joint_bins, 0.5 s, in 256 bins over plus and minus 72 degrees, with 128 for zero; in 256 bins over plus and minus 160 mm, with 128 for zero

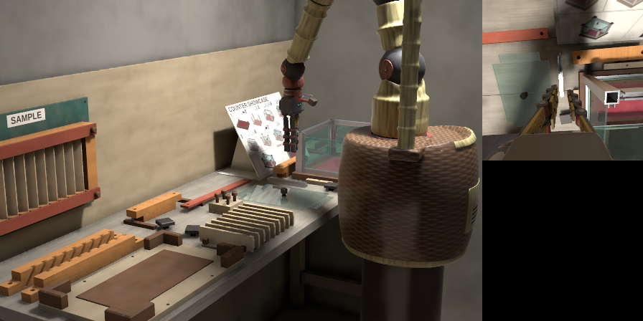R joints 34 15 48 84 0 32 -27, 474 -300 996, -1 0 -100, -12 -99 0, 21. Torso joints 394. Base. Camera -380 1958 1556, 41 -88 -25, -91 -42 -1

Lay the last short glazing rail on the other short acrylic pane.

126 143 132 119 128 118 129 40 128 128 128 128
